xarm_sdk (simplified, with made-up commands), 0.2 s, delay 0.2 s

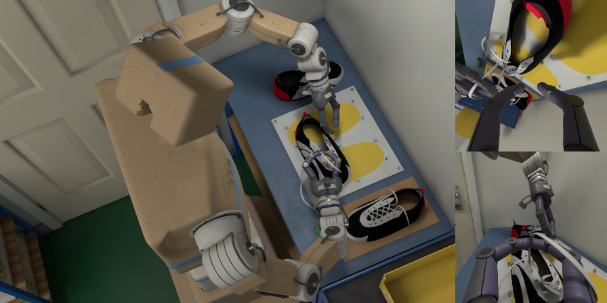R 387 27 131, 28 96 7, 96 -29 0, 0, tips 0 -8 131, 0 5 131. L 460 87 118, 5 -57 -82, 73 58 -35, 20, tips 0 19 146, 0 -18 147. Base. Camera 51 -580 1660, 5 43 -90, 92 -37 -12
right.set_servo_cartesian([386.8, 27.4, 130.5, 2.5, -85.9, -109.1])
right.set_gripper_position(0)
right.move_thumb(0.0, -8.0, 130.6)
right.move_index(0.0, 4.8, 131.5)
left.set_servo_cartesian([460.4, 87.2, 118.3, -156.7, 26.7, 139.2])
left.set_gripper_position(136)
left.move_thumb(0.0, 18.6, 146.0)
left.move_index(0.0, -18.1, 146.6)
base.move(0.0, 0.0, 0.0)

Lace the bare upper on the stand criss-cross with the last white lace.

right.set_servo_cartesian([390.3, 28.3, 121.4, 2.1, -86.0, -108.7])
right.move_thumb(0.0, -1.8, 126.2)
right.move_index(0.0, -5.3, 125.5)
left.set_gripper_position(134)
left.move_thumb(0.0, 18.9, 146.1)
left.move_index(0.0, -18.6, 146.8)
base.move(0.1, 0.0, 0.0)
